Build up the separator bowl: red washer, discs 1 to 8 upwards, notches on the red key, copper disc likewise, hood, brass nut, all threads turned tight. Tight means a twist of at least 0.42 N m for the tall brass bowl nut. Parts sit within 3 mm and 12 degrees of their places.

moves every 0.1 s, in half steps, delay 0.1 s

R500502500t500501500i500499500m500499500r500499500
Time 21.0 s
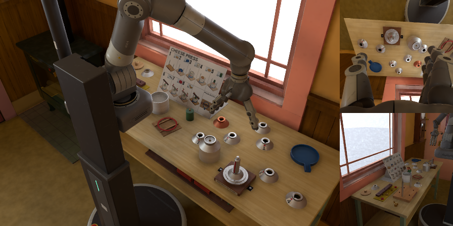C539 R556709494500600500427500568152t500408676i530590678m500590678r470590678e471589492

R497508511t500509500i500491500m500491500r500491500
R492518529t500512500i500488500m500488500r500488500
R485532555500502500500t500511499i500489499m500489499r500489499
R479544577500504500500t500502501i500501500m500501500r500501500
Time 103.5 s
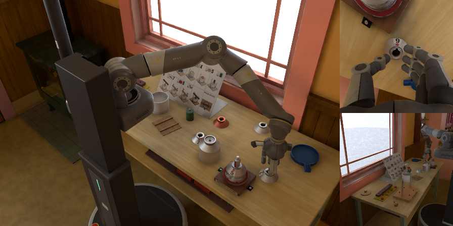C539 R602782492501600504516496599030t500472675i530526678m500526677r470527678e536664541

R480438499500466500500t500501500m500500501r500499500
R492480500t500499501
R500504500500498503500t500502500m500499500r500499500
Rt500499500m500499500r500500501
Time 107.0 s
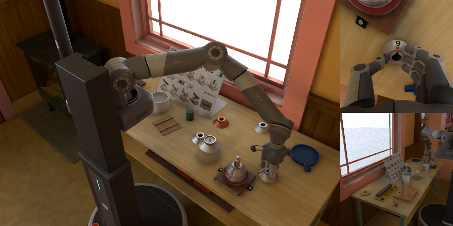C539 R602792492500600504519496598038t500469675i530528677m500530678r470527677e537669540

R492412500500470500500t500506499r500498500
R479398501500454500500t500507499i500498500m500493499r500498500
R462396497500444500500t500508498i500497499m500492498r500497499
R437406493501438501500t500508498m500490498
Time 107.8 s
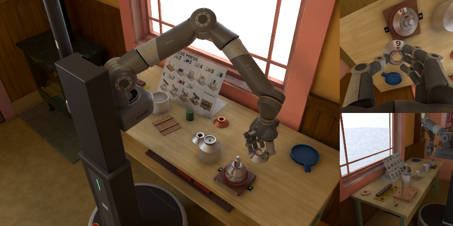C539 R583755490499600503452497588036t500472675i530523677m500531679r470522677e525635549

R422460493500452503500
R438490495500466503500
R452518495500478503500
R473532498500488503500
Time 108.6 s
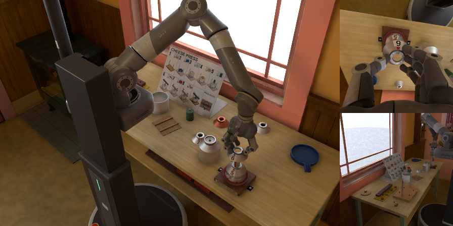C539 R563752489496600503422495562036t500472675i530523677m500531679r470522677e518625551

hold
Ri500499500m500488497r500499500
hold
R500512500
R501534499
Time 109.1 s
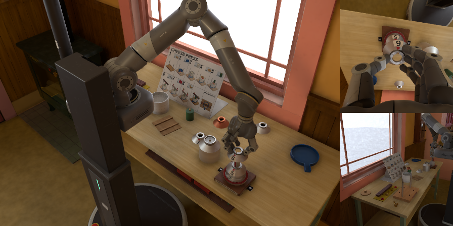C539 R563752489496600503422496562036t500472675i530522677m500531679r470521677e519625551

R503550497500502500500
R501558499
R500558500
R500554500
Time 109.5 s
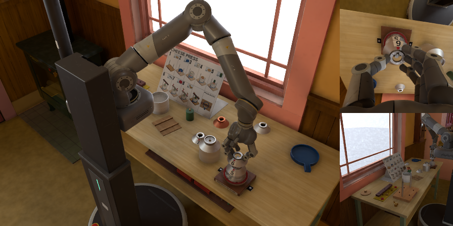C539 R563761488496600503422495563036t500472675i530522677m500531679r470521677e523631550

R500548500
R499540501
R500524500
R500510500
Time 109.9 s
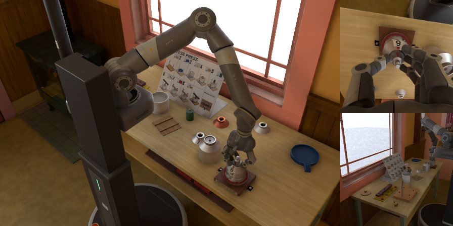C539 R563772488496600503422495563036t500472675i530522677m500531679r470521677e526637548

hold
hold
Rt500504499m500493499
R500496500t500499500m500499500
R500480500t500498500i500502500m500501500r500502500
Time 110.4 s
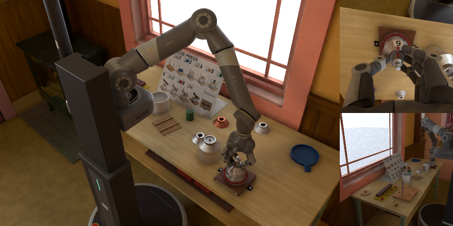C539 R563773488496600503422495563036t500472675i530522677m500531679r470521677e527638548

R499456501t500497500i500503500m500503500r500503500
R494428508t500496500i500506500m500504500r500506500
R488412522t500488500i500515501m500512499r500516501
R469434558500498500500t500488500i500516501m500509499r500517501
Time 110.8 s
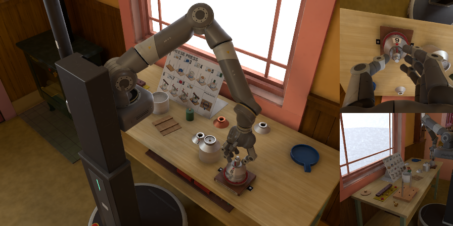C539 R563763489497600503422496563041t500469676i530524677m500533679r470524677e523631550

R451470592500496500500m500505499
R442504608499496501500
R442522608500496503500i500503500
R442530605501496501500
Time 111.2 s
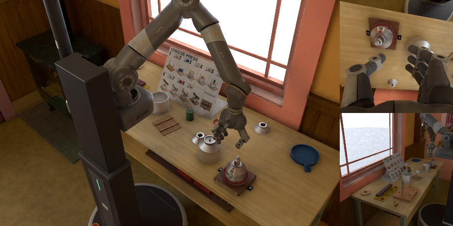C539 R554754506497600502421497561060t500458676i530539678m500541678r470540678e510620562

R442530605501494501500r500501500
R442530608500494500500
R442530608500496500500
R444536604501496501500
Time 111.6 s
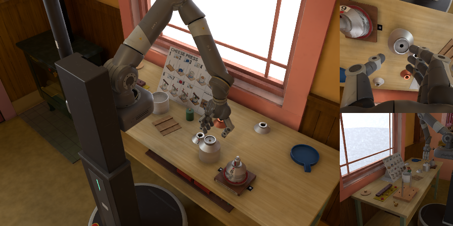C539 R543759527497600502419496558060t500457676i530541678m500541678r470540678e498617574

R447546598501496501500e456508546
R456566585500496500500
R465582565500496500500
R479584539503496500500
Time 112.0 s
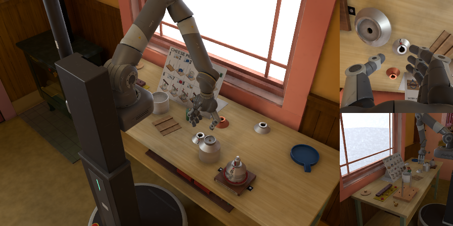C539 R530770551497600502417496556060t500457676i530541678m500541678r470541678e489620585

R491576517
R497556506
R500538503
R500520500500500500500
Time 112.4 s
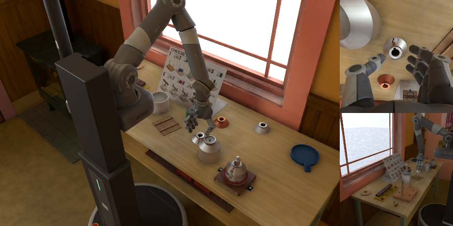C539 R526786557496600502416496554060t500457676i530541678m500541678r470541678e495631589

hold
hold
hold
hold
R501502499
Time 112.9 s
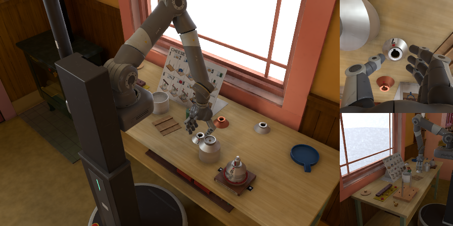C539 R526788557496600502416496554060t500457676i530541678m500541678r470541678e497633589

hold
hold
hold
R500516497t500508500i500492500m500492500r500492500
R500528494t500512500i500488500m500488500r500488500
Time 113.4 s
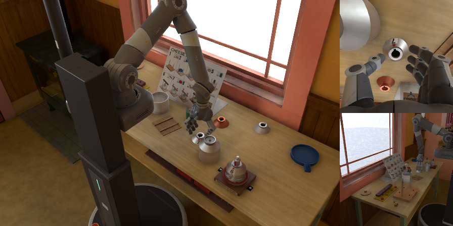C539 R527788557496600502416496554060t500457676i530541678m500541678r470541678e497633589

R502530496t500512500i500488500m500488500r500488500
R501522499t500511500i500489500m500489500r500489500e504516504
R499514499t500502500i500499500m500499500r500499500
Rt500504499i500500499m500498499r500500499
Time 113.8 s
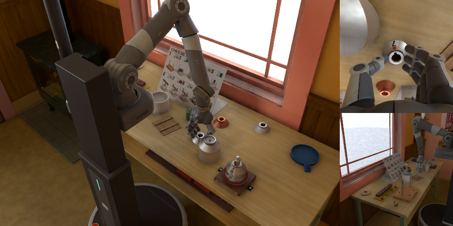C539 R527794556496600502416496554039t500468676i530528678m500530678r470528678e499638590

Rt500502499i500502500r500502500
R500506500
hold
Rt500501500
hold
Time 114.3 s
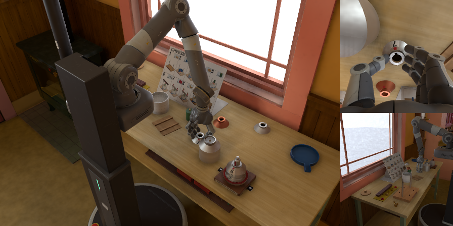C539 R527794556497600502416496554039t500469675i530529678m500532678r470529678e499639590

R500502500
hold
R500500500t500503500i500498500m500495500r500498500
R499494499t500504499m500494499
R499480499
R500460500t500506499i500498500m500493499r500498500
R503428497500504500500t500507498i500498499r500497499
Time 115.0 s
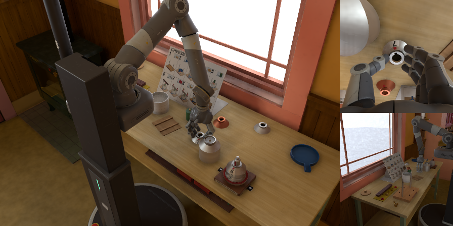C539 R527791556496600502416496554038t500469676i530527678m500531678r470527678e498636589

R503400492500506500500i500497499m500492498
R509386481500510500500t500508498i500497499m500491498r500497499e439408469
R517386465500514500500t500508498m500490498e440418468
R529398446499516501500
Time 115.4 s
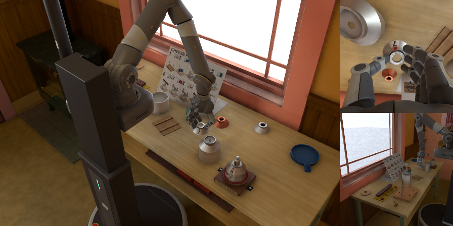C539 R528771554497600503419496558037t500471675i530525677m500531679r470525677e489619584

R540416425499516501500i500499500m500489497
R552442406499516501500i500499500r500499500
R556466393499518501500
R560478388499516501500
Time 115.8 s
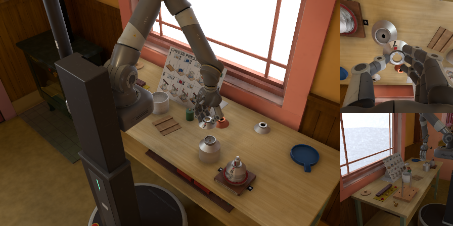C539 R534753542498600503425496566037t500471675i530523677m500532679r470523677e486609576

R561480389500516500500
R560480388500516500500
R558482389500516500500
R558486392499514499500
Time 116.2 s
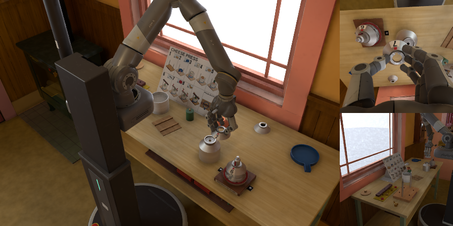C539 R549747514497600504435495576037t500471675i530523677m500532679r470523677e501613565

R555494397499514499500
R544514418499510499500
R532532440499506499500
R517538468
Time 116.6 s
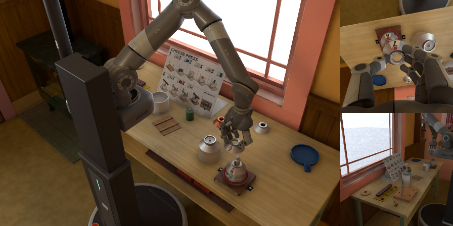C539 R560746493497600504443495582037t500471675i530523677m500531679r470523677e514619553

R506532489
R500518500
hold
hold
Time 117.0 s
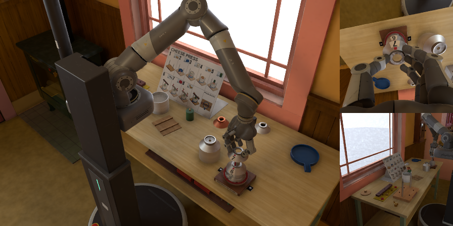C539 R563752488497600504444496583037t500471675i530523677m500531679r470523677e519624550

R500502500
hold
R500514500
R500532500500496500500
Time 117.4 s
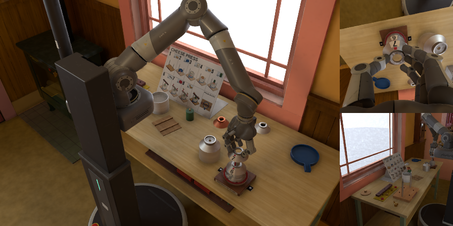C539 R563752488498600503444496583037t500471675i530523677m500531679r470523677e518624550

R500548500
R500558500500498500500
R499556499
R500548500
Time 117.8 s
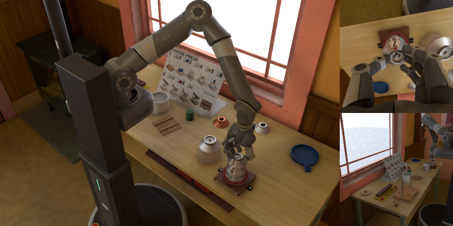C539 R563763488497600503442496581037t500471675i530523677m500531679r470523677e522630549

R500538500
R499530501
R499520501
R499510501
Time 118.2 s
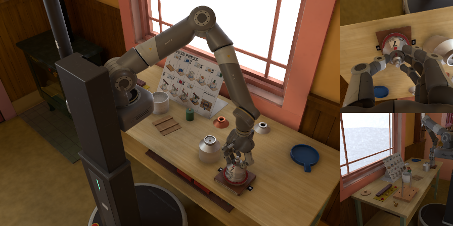C539 R563770488497600503442496581037t500471675i530523677m500531679r470523677e526635548

R500504500
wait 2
R500500500t500504499m500494498
R500496500t500501500m500499500
R500478500t500498500i500502500m500501500r500502500
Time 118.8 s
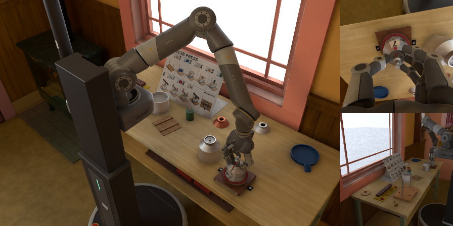C539 R563771488498600503442496581037t500471675i530523677m500532679r470523677e526636547

R501456504500498500500t500497500i500503500m500502500r500503500
R508434517500492500500t500496500i500505500m500504500r500505500
R521424538500482500500t500491500i500511501m500508500r500512501
R540452569500456500500t500489500i500514501m500509499r500515501
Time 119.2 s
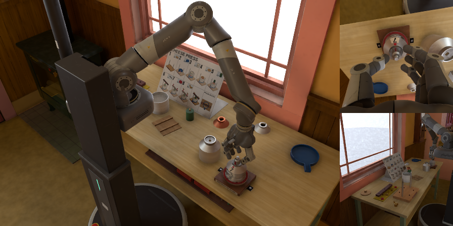C539 R564761490498600503440496580042t500469675i530525677m500534679r470525677e522630550

R556490596500432500500t500490500i500512501m500505499
R562520609500418503500
R562532609499412501500i500504500r500503500
R561536607500410500500
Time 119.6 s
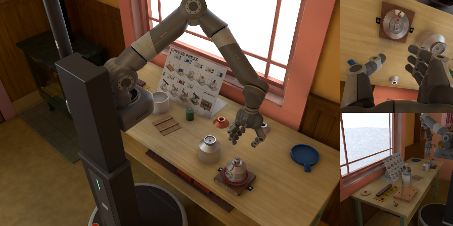C539 R574756508496600502411496545059t500458676i530539678m500541678r470539678e518628558

R560536606501412499500
R560536606501412499500
R560534606501412499500
R560534606501412499500
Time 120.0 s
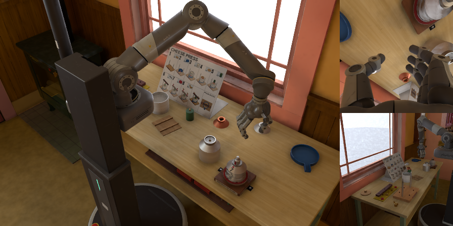C539 R586763529495600499401495486061t500457675i530541678m500541678r470540678e519637565

R560536606501412499500
R557538603501414499500
R554540597501418499500
R549542585501430499500
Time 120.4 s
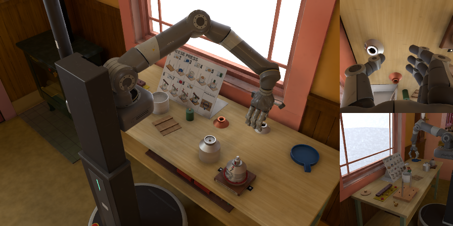C539 R601771555496600496438495422061t500457675i530541678m500541678r470540678e522649569

R541546574501444499500
R532552555503460497500
R524554538503478497500
R513546518500490497500
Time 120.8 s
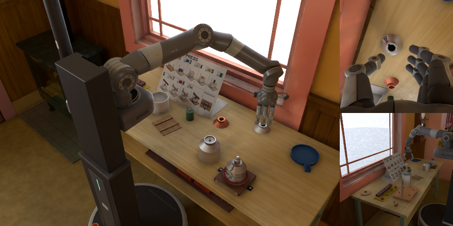C539 R609779570498600495476495403061t500457675i530541678m500541678r470540678e525664570

R505536506
R501520501
hold
hold
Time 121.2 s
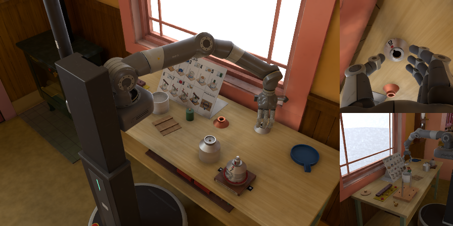C539 R612789574499600495483495402061t500457675i530541678m500541678r470540678e527672569

hold
R501514499t500504500i500496500m500496500r500496500
R500528497t500512500i500488500m500488500r500488500
R500530497
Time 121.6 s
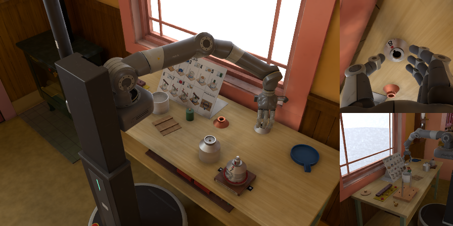C539 R612789574499600496483496402060t500457676i530540678m500541678r470540678e527673569

R501522499t500512500i500488500m500488500r500489500
R501514499t500501500i500499500m500499500r500500501
Rt500503499i500499500m500498500r500499500
R499506499t500503499m500498499
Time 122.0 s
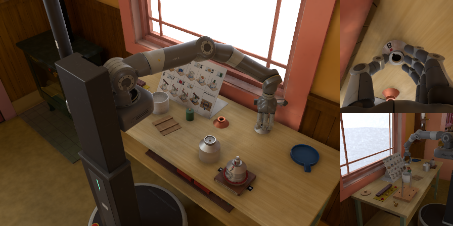C539 R612794573499600496483496402039t500468676i530528678m500530678r470528678e527677568

Rt500505499i500498499m500496499r500497499
hold
Rt500503500
Ri500499500
R500502500
R499496499
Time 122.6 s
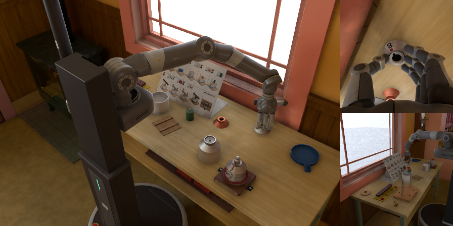C539 R612794573500600496483496402039t500469676i530527677m500531678r470527677e527677568

R499478499
R497456494500504500500t500504499i500499500m500495499
R487432477500520500500t500505499r500499500
R473422454500542500500t500505499i500498500m500497500r500498500
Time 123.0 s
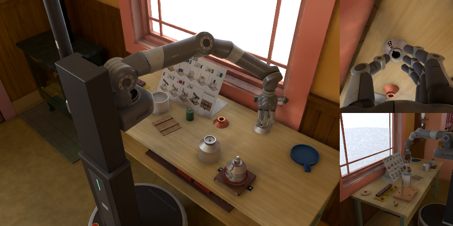C539 R611787572499600496480496402032t500472675i530527677m500527677r470527677e526672569

R463426436501562501500t500501501i500499501m500499501r500498501
R471460451500548503500t500500501i500501501m500501501r500500501
Rt500498501i500501501m500501501
R500504500499502501500t500501500i500499500m500499500r500499500
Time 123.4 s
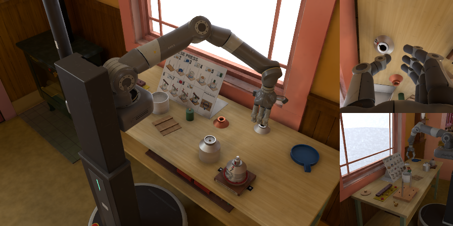C539 R605774562498600497448496415029t500474675i530526678m500526678r470525678e523655570

R501502501t500500501i500499500m500499500
Rt500502500
Rt500500501i500498500m500498500
Rt500500499
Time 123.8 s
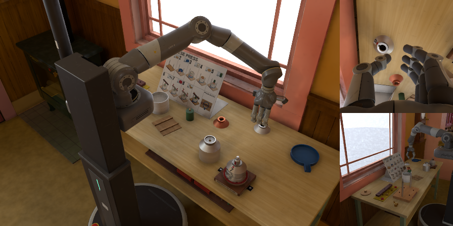C539 R605774562498600497448496415028t500474676i530526678m500526678r470525678e523655571

R503504506500496500500t500493500i500505500m500505500r500506500
R509506519500486500500t500485500i500514500m500514500r500514500
R520514533500474500500t500484500i500516500m500516500r500516500
R527526546500454500500
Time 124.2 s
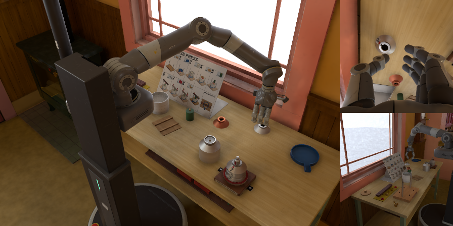C539 R607775565498600496455496411043t500466676i530533678m500532678r470533678e523656571

R525536545500442500500
R516544529500444500500t500497500
R508550512501454499500
R503544503501474499500
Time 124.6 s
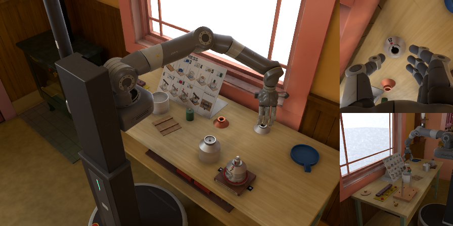C539 R611783573499600495493495400060t500458676i530541678m500541678r470541678e526666570

R500532500501490499500
R499518501
R500506500
R500502500500500500500
